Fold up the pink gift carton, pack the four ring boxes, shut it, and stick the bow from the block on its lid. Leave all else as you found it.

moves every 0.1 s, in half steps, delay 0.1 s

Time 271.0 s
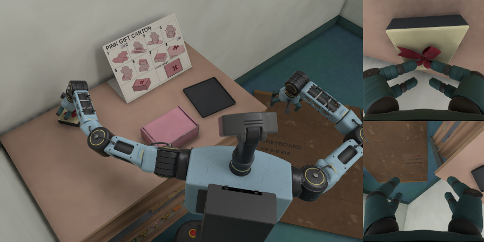C552 R619781492509594533403500526091t518446631i519554631m481554631r481446631e664744417 L369808500452587514471500404020t519519609i519482609m481481609r481518609e432761424

hold
Lt500495500i500505500m500505500r500495500
hold
Li500505500m500505500r500495500
Lt500495500i500505500m500505500r500495500
Lt500496501i500505501m500505500r500495500
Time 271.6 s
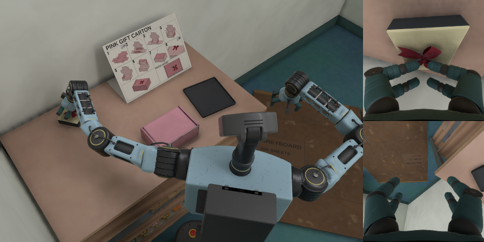C552 R619781492509594533403500526091t518446631i519554631m481554631r481446631e664744417 L369808500452587514471500404011t519514609i519486609m481486609r481514609e432761424

Lt500496501i500505500m500505500r500495500
Lt500495501i500505500m500505500r500495500
Lt500495500i500505500m500505500r500495500
Lt500495500i500505500m500505500r500495500
Lt500499499i500501499m500501499r500499499
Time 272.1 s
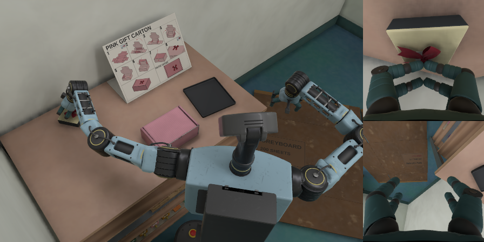C552 R619781492509594533403500526091t518446631i519554631m481554631r481446631e664744417 L369808500452587514471500404000t519508610i519492610m481492609r481507609e432761424

Lt500498497i500504496m500503497r500497497
Lt500496495i500507493m500505494r500495494
hold
Lt500495497i500507495m500506496r500494496
hold
L502494497
L502474497
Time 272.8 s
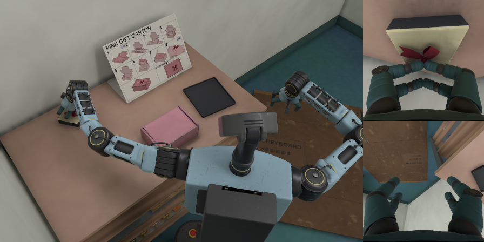C552 R619781492509594533403500526091t518446631i519554631m481554631r481446631e664744417 L369808500452587515471500404000t519508609i519493609m481494608r481505608e432761424

L502450497
L506428494
L514416492500504500500
L538426490496516495500
L565444485491530492500
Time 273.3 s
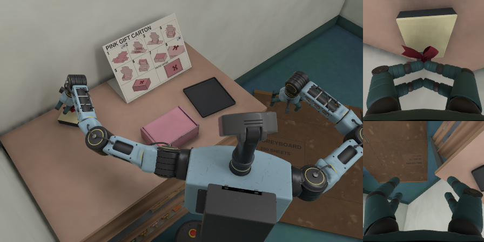C552 R619781492509594533403500526091t518446631i519554631m481554631r481446631e664744417 L370798500453587515469500405000t519508609i519493609m481494608r481505608e431758423

L603464480484550488500
L637478475479566485500e474382426
L662488471478576482500e486368431
L675496465479580480500
L677502462482580480500
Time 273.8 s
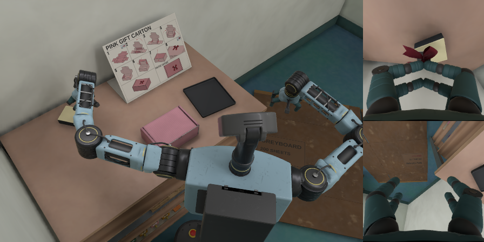C552 R619781492509594533403500526091t518446631i519554631m481554631r481446631e664744417 L393791497465591521436493423000t519507609i519493609m481494608r481505608e426741411

L674502460485582479500
L673500461488582481500
L672498463492584481500
L672496466496584484500
L673496469500584484500
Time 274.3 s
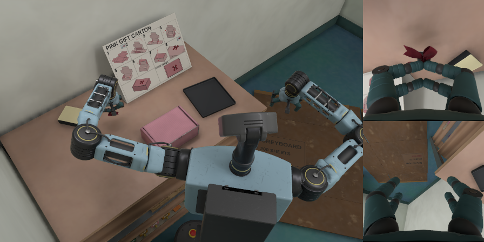C552 R619781492509594533403500526091t518446631i519554631m481554631r481446631e664744418 L428791490489596526405497470000t519507609i519493609m481494608r481505608e427727401

L673496469504584486500
L673496469508586486500
L673496469513586487500
L673496469517584487500
L673496469520582486500
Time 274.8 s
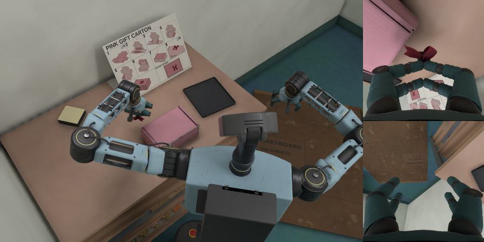C552 R619781492509594533403500526091t518446631i519554631m481554631r481446631e664744418 L462791485513595529404504527000t519507609i519493609m481494608r481505608e426727398

L673496469523582488500
L665498471525580489500
L651502474527572490500
L613516479521554492500
L572528485513532494500
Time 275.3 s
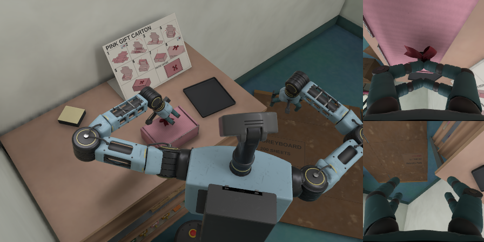C552 R619781492509594533403500526091t518446631i519554631m481554631r481446631e664744418 L494791480534589531431501572000t519507609i519494609m481494608r481505608e425735404

L537526492508516495500
hold
hold
hold
hold
